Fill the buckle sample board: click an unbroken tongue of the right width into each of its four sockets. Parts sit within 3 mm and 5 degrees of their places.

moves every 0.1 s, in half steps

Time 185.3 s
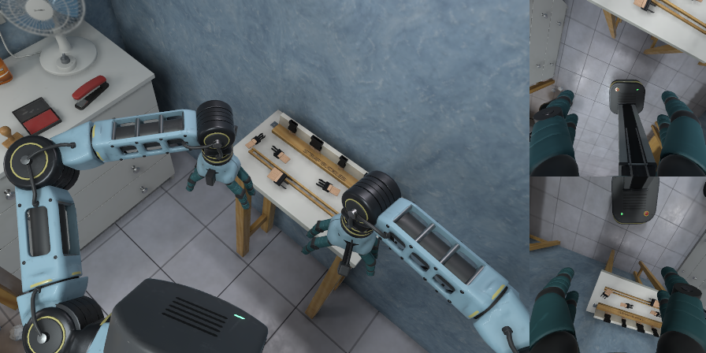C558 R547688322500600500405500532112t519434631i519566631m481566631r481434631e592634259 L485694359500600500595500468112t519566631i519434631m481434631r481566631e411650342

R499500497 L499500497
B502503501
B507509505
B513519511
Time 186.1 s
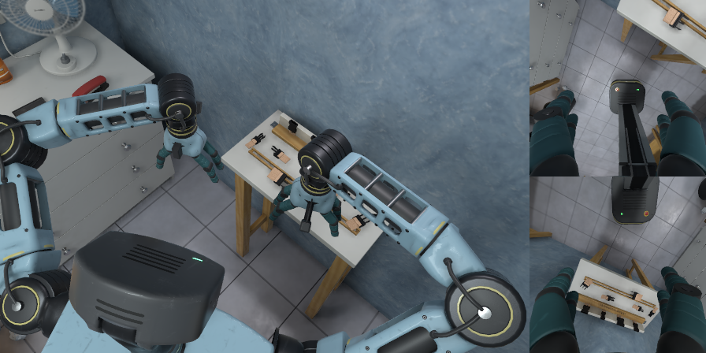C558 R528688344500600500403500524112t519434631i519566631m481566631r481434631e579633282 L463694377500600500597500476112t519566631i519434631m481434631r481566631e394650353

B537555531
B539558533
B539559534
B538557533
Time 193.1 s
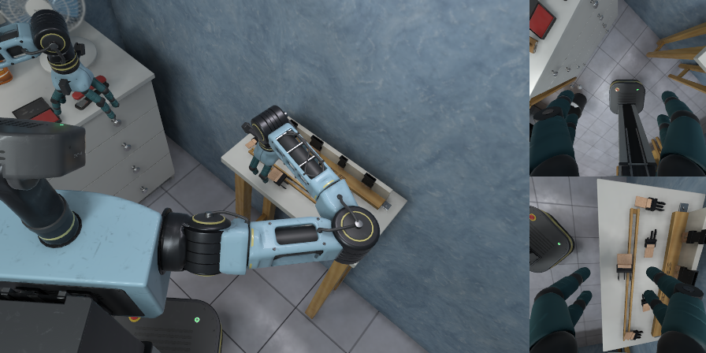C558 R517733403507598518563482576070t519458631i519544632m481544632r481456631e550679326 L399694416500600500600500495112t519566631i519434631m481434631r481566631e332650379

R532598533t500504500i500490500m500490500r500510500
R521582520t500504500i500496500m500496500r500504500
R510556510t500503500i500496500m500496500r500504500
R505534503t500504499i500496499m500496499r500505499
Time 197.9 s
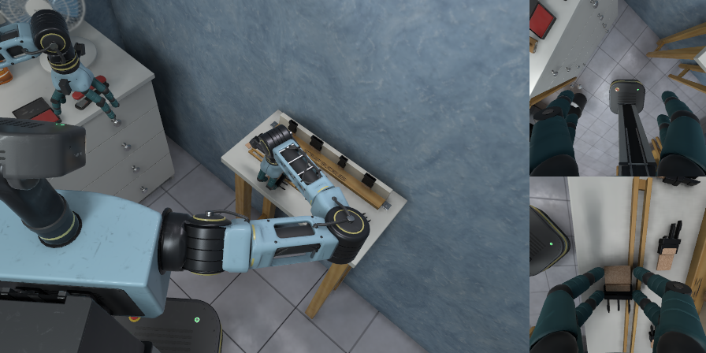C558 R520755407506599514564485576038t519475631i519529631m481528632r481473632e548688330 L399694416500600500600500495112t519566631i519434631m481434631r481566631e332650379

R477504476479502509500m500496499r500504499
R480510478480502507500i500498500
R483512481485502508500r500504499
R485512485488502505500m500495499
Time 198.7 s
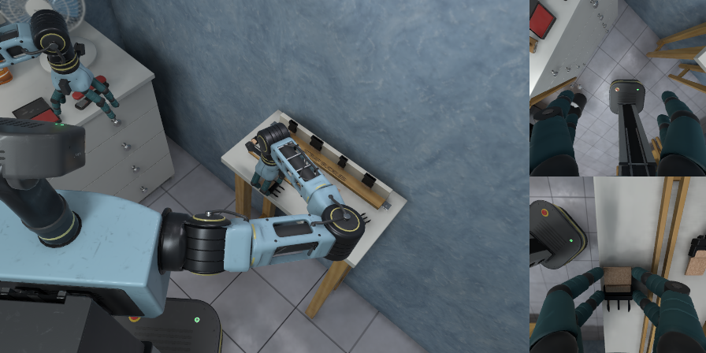C558 R516758402500600501565499576036t519474631i519526631m481528632r481473631e547691333 L399694416500600500600500495112t519566631i519434631m481434631r481566631e332650379

Rm500493498
Rr500505499
hold
Rt500505500i500495500m500497499r500503499
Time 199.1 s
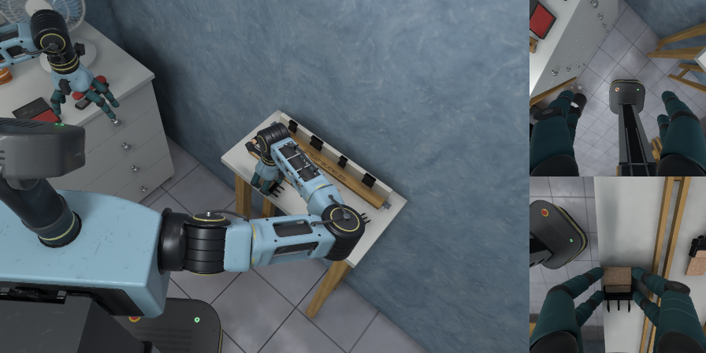C558 R516758402500600501565499576036t519474631i519526631m481528631r481473631e547691333 L399694416500600500600500495112t519566631i519434631m481434631r481566631e332650379

Rm500499500r500501500
Rt500505500i500494500
Rt500510497i500482494m500481495r500518495
Rt500521491i500466484m500464485r500535485
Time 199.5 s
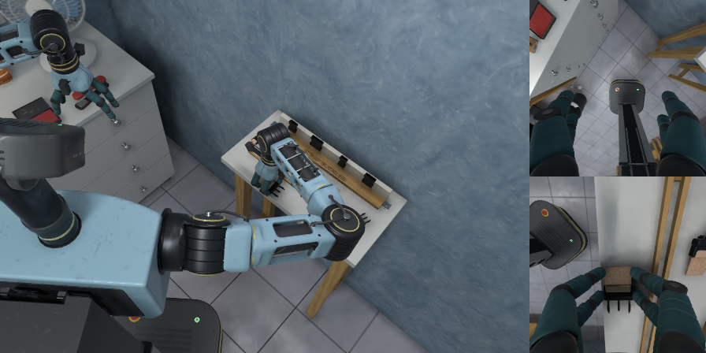C558 R516758402500600501565499576025t519479631i519521631m481527631r481474631e547691333 L399694416500600500600500495112t519566631i519434631m481434631r481566631e332650379

Rt500522490i500466483m500463484r500536483
Rt500518492i500472485r500536483
Ri500471484m500463483r500537482
Rt500519491i500470483m500462482r500538481
Rt500520491i500469482m500461481r500539480
Rt500521490i500468481m500461480r500540479
Ri500467480m500460479r500541478
Rt500522489i500466479m500459478r500542477
R501498498500498500500t500523488i500465478m500458477r500543476
R503482499501494498500i500464477m500457476r500543475
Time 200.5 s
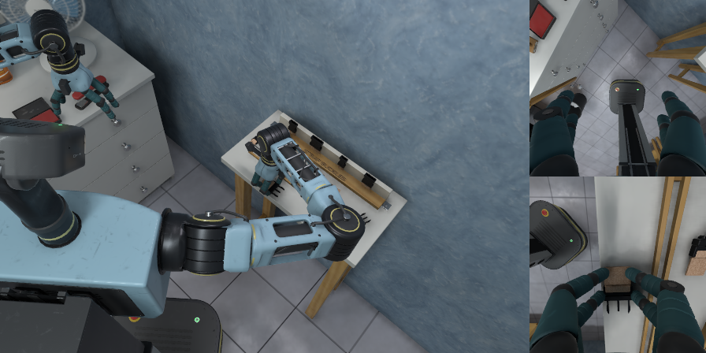C558 R516758402500600501565499576020t519482629i519518630m481526631r481475631e547691333 L399694416500600500600500495112t519566631i519434631m481434631r481566631e332650379

R504464502503484495500t500524487i500463476m500456475r500544474
R508446507509456487500
R512438511515424476500
R519438515519396465500
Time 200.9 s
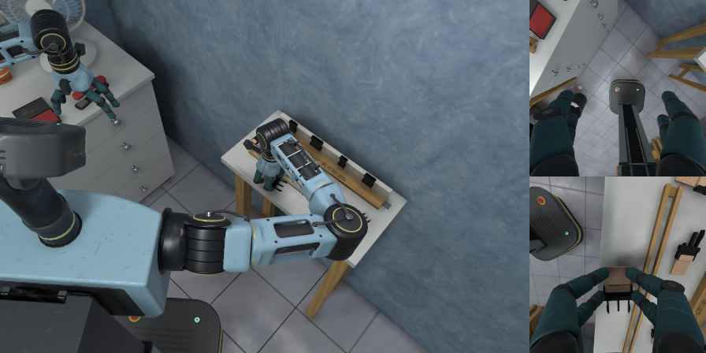C558 R517751403505600505550493586020t519482629i519518630m481526631r481475631e548688332 L399694416500600500600500495112t519566631i519434631m481434631r481566631e332650379

R524442518518378455500
R529448522514370446500
R530452523509370437500
R531458526504372429500
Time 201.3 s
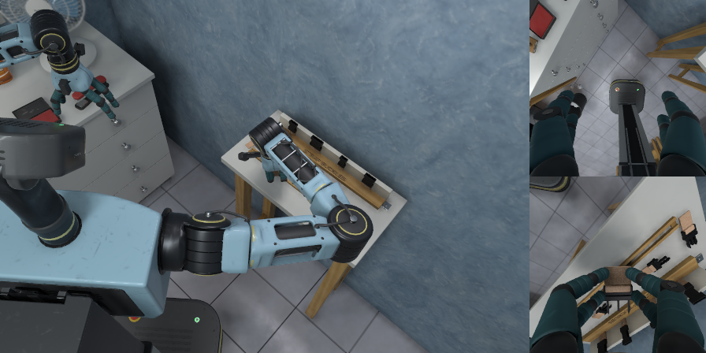C558 R522743407521595523482481596020t519482629i519518630m481526631r481475631e549684329 L399694416500600500600500495112t519566631i519434631m481434631r481566631e332650379

R531460526498374424500
R531464526490378417500
R533466527485382410500
R533470527481388405500
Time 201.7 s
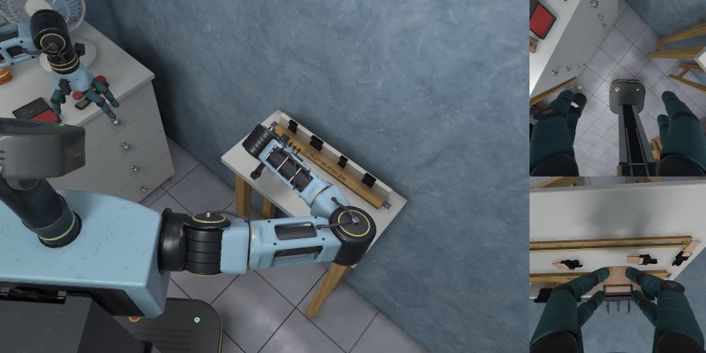C558 R528737412538583541422505563020t519482629i519518630m481526631r481475631e550682327 L399694416500600500600500495112t519566631i519434631m481434631r481566631e332650379

R533472527475394400500
R533474527472402393500
R533476527467408389500
R533478527463416384500
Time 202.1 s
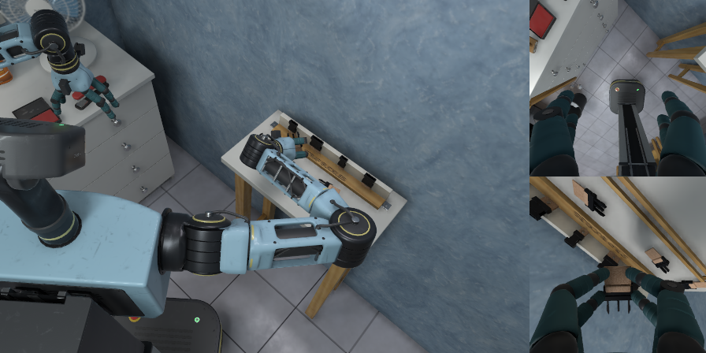C558 R533733416550567554415550517019t519482629i519518630m481526631r481475631e550682326 L399694416500600500600500495112t519566631i519434631m481434631r481566631e332650379

R533482527458422381500
R533484527455432378500
R535486528453440374500t500523489i500462475
R533488527450448370500
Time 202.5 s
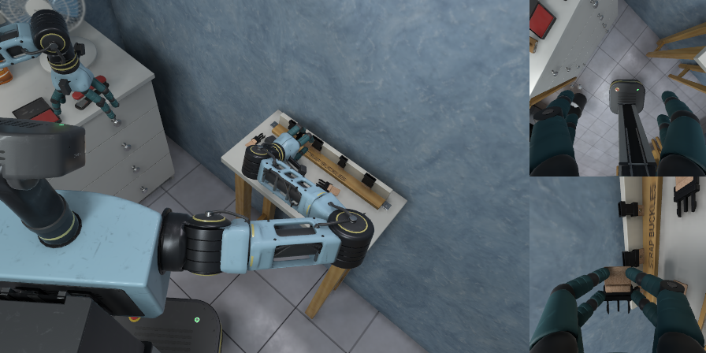C558 R539729422562542567473591469019t519482629i519518630m481526631r481475631e550684327 L399694416500600500600500495112t519566631i519434631m481434631r481566631e332650379

R533490527447456367500
R534494525446466366500e490530522
R531496526444476365500e490528527
R530500525445486367500
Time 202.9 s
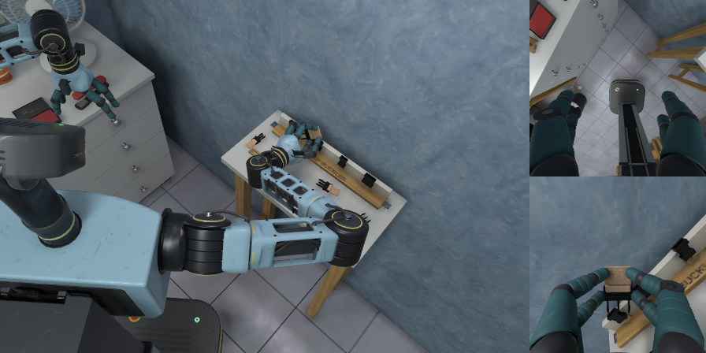C558 R545728427567515572543571445019t519482629i519518630m481526631r481475631e548689329 L399694416500600500600500495112t519566631i519434631m481434631r481566631e332650379

R526504523446494373500
R522508519456500389500
R516510513464502412500
R510510507477504442500
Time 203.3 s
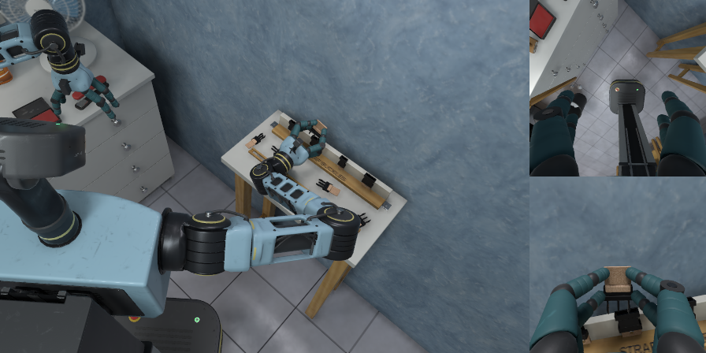C558 R549728430568491573573516434020t519482629i519518630m481526631r481475631e546694334 L399694416500600500600500495112t519566631i519434631m481434631r481566631e332650379

R504508505486502467500
hold
hold
hold
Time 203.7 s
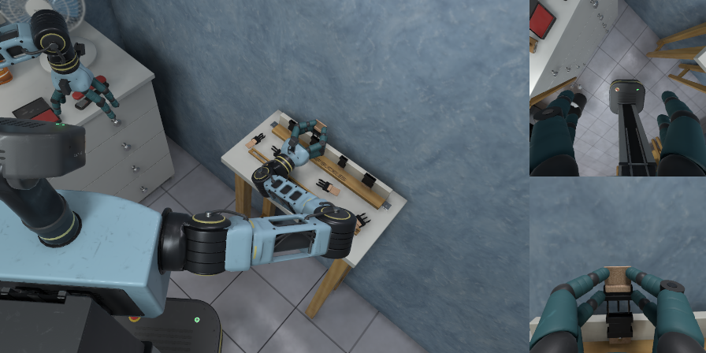C558 R550729431567486573574502433020t519482629i519518630m481526631r481475631e545695335 L399694416500600500600500495112t519566631i519434631m481434631r481566631e332650379

hold
R501500498
R503504499502500496500
R502510501
R499510497
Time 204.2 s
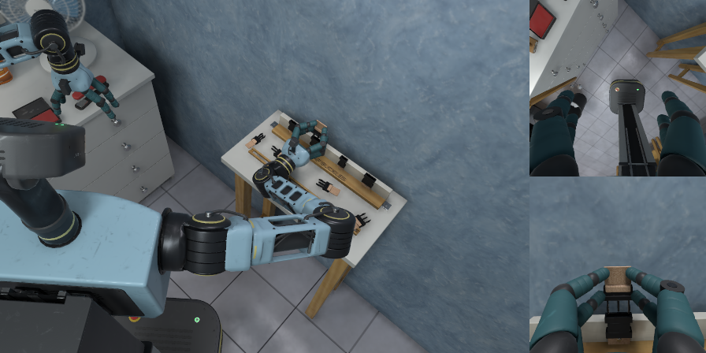C558 R551730431567485573574501433020t519482629i519518630m481526631r481475631e545696336 L399694416500600500600500495112t519566631i519434631m481434631r481566631e332650379

R494508494503500499500
R493506492
R494506494
R498506499
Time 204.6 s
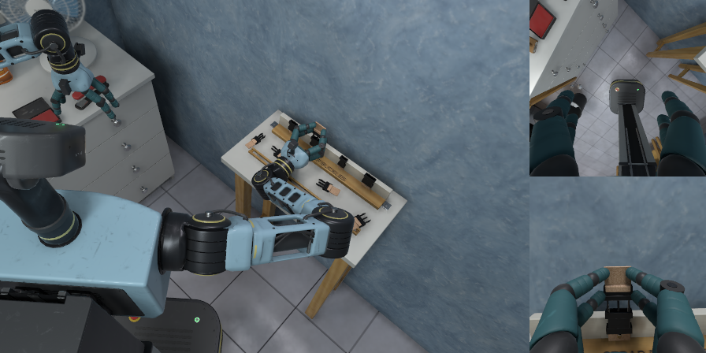C558 R550732431567484573574502433020t519482629i519518630m481526631r481475631e545697336 L399694416500600500600500495112t519566631i519434631m481434631r481566631e332650379

R501504503
R503504504i500462473m500456474
R506506506
R504508505
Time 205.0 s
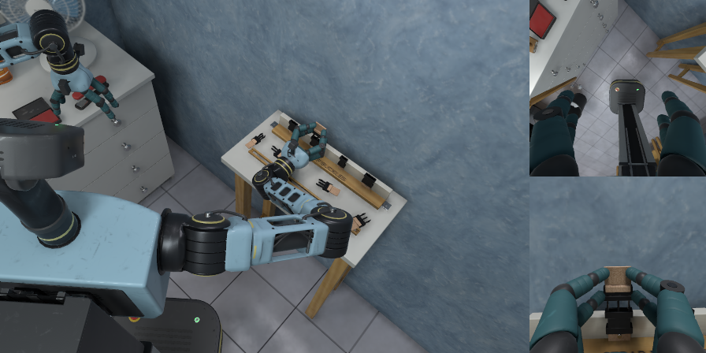C558 R550732432567484573574502433020t519482629i519518630m481526631r481475631e544697336 L399694415500600500600500495112t519566631i519434631m481434631r481566631e332650379

R502508501
R499510497
R497512496
R496514495
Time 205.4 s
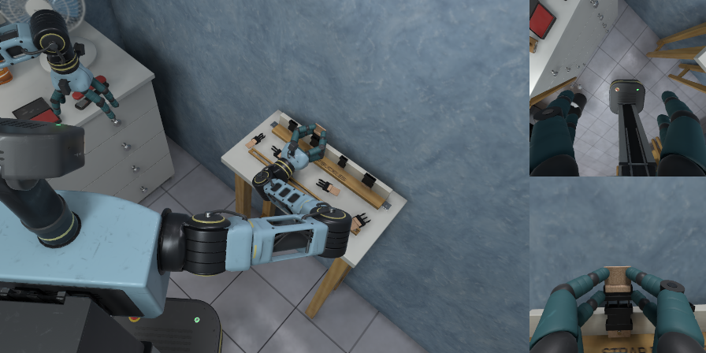C558 R550734431567484573574502433020t519482629i519518630m481526631r481475631e544698337 L399694416500600500600500495112t519566631i519434631m481434631r481566631e332650380

R497514496
R497514496
R497512496
R497512496
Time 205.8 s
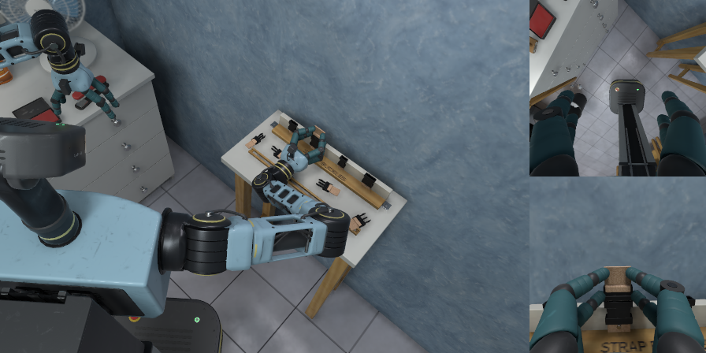C558 R550736431567484573574502433020t519482629i519518630m481526631r481475631e543699337 L399694416500600500600500495112t519566631i519434631m481434631r481566631e332650379

R496512498
R496518498
R498522499
R498524499496500503500
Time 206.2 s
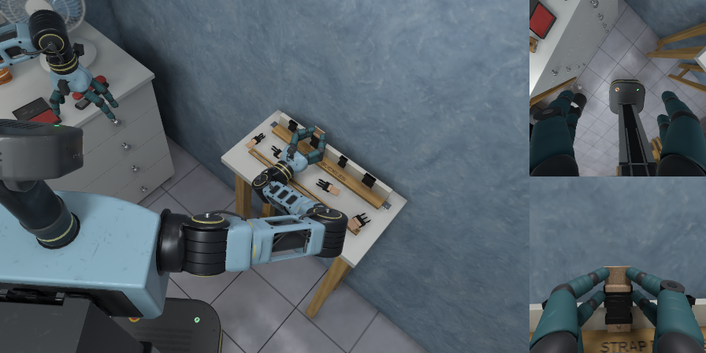C558 R550737431567483572574502433020t519482629i519518630m481526631r481475631e543700338 L398694415500600500600500495112t519566631i519434631m481434631r481566631e332650380

R498528499494500503500t500524488i500463476
R498532499492500507500
R502502501500500500500
hold
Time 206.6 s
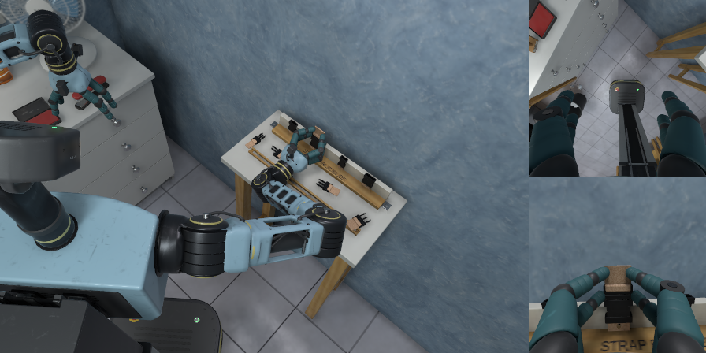C558 R550737431567484572573501432020t520482629i519518630m481526631r481475631e542701338 L398694415500600500600500495112t519566631i519434631m481434631r481566631e332650380

hold
hold
hold
hold
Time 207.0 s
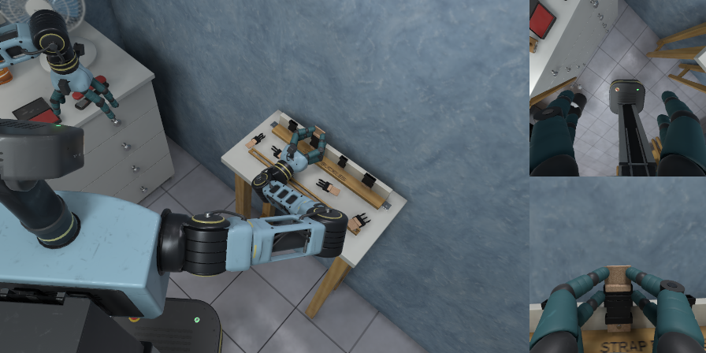C558 R550737431567483572573502432020t519482629i519518630m481526631r481475631e543700338 L398694415500600500600500495112t519566631i519434631m481434631r481566631e332650380

R502496501
R502490501
R502488501
hold
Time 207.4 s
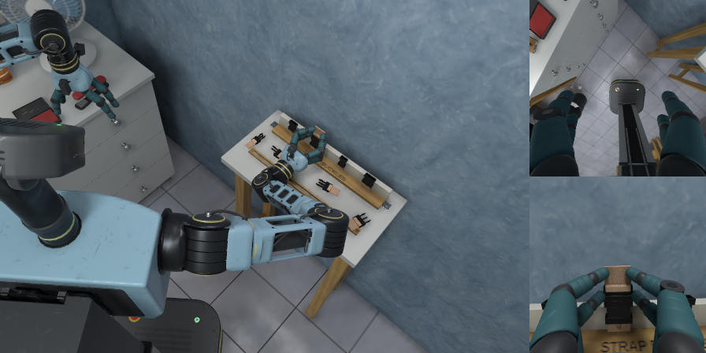C558 R550737431567484572574502432020t519482629i519518630m481526631r481475631e543700337 L399694416500600500600500495112t519566631i519434631m481434631r481566631e332650379

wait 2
R500490500t500519492i500470484m500464484r500535484
R497488496503500499500t500507498i500489496m500487497r500513497
R493486483505498507500t500499500i500501500m500501500r500499500
R490482467507498520500t500497500i500504500m500503500r500497500
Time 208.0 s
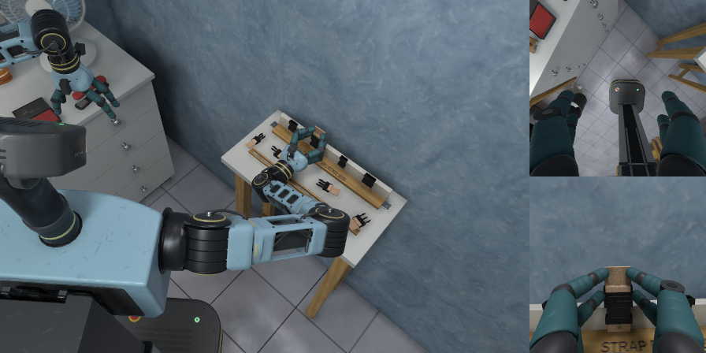C558 R550736431567484573574502433020t519482629i519518630m481527631r481474631e543699337 L399694416500600500600500495112t519566631i519434631m481434631r481566631e332650379

R492480448514496546500t500494500i500506500m500505500r500495500
R498482433520494577500t500486501i500516501m500511500r500490500
R510486428526498603500t500487502m500506500r500492500
R519490424530504621500i500511501r500496500
